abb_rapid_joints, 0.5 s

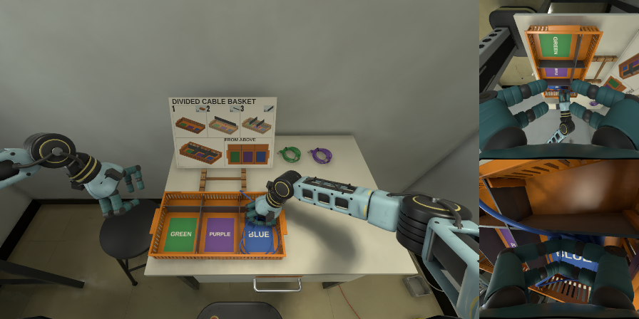R joints 50 29 -90 76 81 -52 138, 419 -56 797, -10 37 -92, -12 -93 -36, 0, tips 19 -3 109, 19 7 110, -19 6 109, -19 -5 110. L joints 70 82 -87 115 -77 63 25, 395 273 1007, 0 -42 -91, 100 0 1, 27, tips 19 22 109, 19 -22 109, -19 -22 109, -19 22 109. Torso joints 820. Base. Head 0 52. Camera 129 1 1514, 62 0 -79, 0 -100 0
T_ROB_R: MoveAbsJ [50.0,28.7,-89.7,75.9,80.7,-51.8,138.2], vmax, fine, tool0;
T_ROB_R: g_MoveTo 0.0;
T_ROB_R: Set_thumb [18.6,-3.1,109.3];
T_ROB_R: Set_index [18.6,7.3,109.9];
T_ROB_R: Set_middle [-18.6,5.9,109.2];
T_ROB_R: Set_ring [-18.6,-5.3,109.7];
T_ROB_L: MoveAbsJ [70.2,82.5,-87.4,114.8,-76.6,62.9,24.8], vmax, fine, tool0;
T_ROB_L: g_MoveTo 27.4;
T_ROB_L: Set_thumb [18.6,21.8,109.1];
T_ROB_L: Set_index [18.6,-21.8,108.7];
T_ROB_L: Set_middle [-18.6,-22.3,108.8];
T_ROB_L: Set_ring [-18.6,22.1,108.9];
Set_torso [820.3];
Set_base [0.0,0.0,0.0];
Set_head [-0.1,51.7];

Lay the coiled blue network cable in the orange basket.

T_ROB_R: MoveAbsJ [47.9,32.1,-95.3,90.2,41.4,-44.7,165.1], vmax, fine, tool0;
T_ROB_R: Set_thumb [18.6,5.3,102.5];
T_ROB_R: Set_index [18.6,-6.0,99.4];
T_ROB_R: Set_middle [-18.6,-5.6,99.6];
T_ROB_R: Set_ring [-18.6,7.3,99.3];
T_ROB_L: MoveAbsJ [70.1,82.4,-87.4,114.7,-76.6,62.9,24.8], vmax, fine, tool0;
T_ROB_L: g_MoveTo 27.3;
T_ROB_L: Set_thumb [18.6,21.9,109.0];
T_ROB_L: Set_index [18.6,-21.9,108.6];
T_ROB_L: Set_middle [-18.6,-21.9,108.4];
T_ROB_L: Set_ring [-18.6,22.3,108.9];
Set_base [0.1,0.1,0.0];
